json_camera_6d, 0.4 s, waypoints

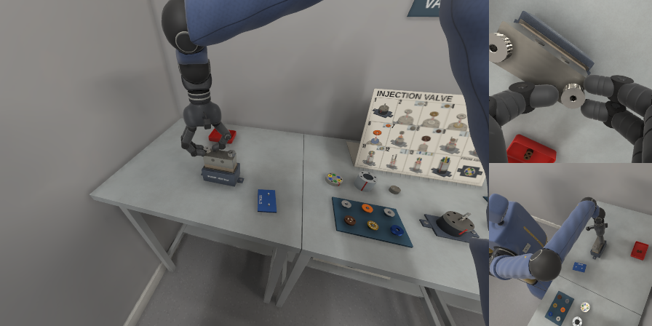R -125 -41 609, 0 76 65, -96 19 -23, 25, tips 0 -24 158, 15 23 160, -15 23 159. Base. Head 3 40. Camera 478, 0 -76 -65
{"arm": {"position": [-0.125, -0.041, 0.609], "rotation": [0.292, 0.622, -0.726, -0.956, 0.186, -0.225], "gripper": 0.025, "thumb": [0.000, -0.024, 0.158], "index": [0.015, 0.023, 0.160], "middle": [-0.015, 0.023, 0.159]}, "base": [0.000, 0.000, 0.000], "head": [0.053, 0.701]}

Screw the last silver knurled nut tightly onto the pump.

{"arm": {"position": [-0.127, -0.041, 0.610], "rotation": [0.889, 0.295, -0.350, -0.458, 0.573, -0.680], "gripper": 0.026, "thumb": [0.000, -0.025, 0.158], "index": [0.015, 0.023, 0.160], "middle": [-0.015, 0.023, 0.159]}, "base": [0.000, 0.000, 0.000], "head": [0.055, 0.701]}
